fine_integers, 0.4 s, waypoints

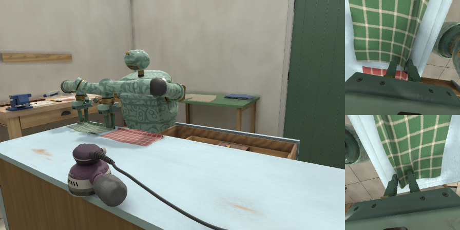R 419 -246 159, 0 0 -100, 99 -17 0, 26. L 457 -7 159, -1 -1 -100, -98 19 1, 26. Base. Camera 1395 839 486, -87 -43 -22, -44 90 -2
41911,-24602,15871,-24040,-20222,-28,2640,45692,-737,15900,19954,-24102,-49,2608,0,0,0

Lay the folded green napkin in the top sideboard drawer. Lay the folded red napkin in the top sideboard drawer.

42372,-23996,19782,-24741,-19411,-13,2640,46158,172,19881,20837,-23380,-10,2745,13,-5,1
